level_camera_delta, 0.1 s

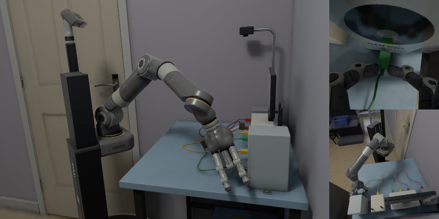R 230 459 907, 45 89 -8, -21 2 -98, 14, tips 0 -22 157, 30 117 164, 0 16 160, -30 127 155. Camera 505, -1 24 97, 100 6 0

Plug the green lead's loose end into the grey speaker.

R512500497500500500486t500513493i500500501m500480488r500500500
